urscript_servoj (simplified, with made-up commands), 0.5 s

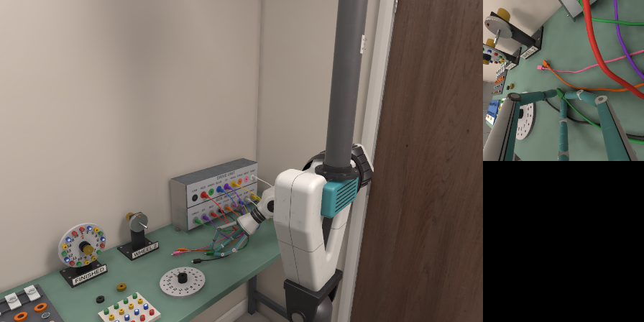R joints 59 74 -93 113 -106 15 -9, 484 -161 14, 50 55 -67, -45 -49 -74, 14, tips 0 -22 199, 9 4 200, -7 4 200. Torso joints 400. Base. Camera -272 614 716, 61 -74 -29, -77 -64 2
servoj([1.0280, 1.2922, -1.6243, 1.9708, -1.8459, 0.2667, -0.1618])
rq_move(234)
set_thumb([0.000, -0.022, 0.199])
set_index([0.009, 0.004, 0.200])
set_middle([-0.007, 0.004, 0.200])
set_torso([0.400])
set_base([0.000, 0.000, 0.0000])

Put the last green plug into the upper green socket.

servoj([1.0266, 1.2896, -1.6241, 1.9690, -1.8508, 0.2680, -0.1566])
rq_move(235)
set_index([-0.009, 0.002, 0.194])
set_middle([0.009, 0.000, 0.194])
set_base([0.000, 0.000, -0.0002])
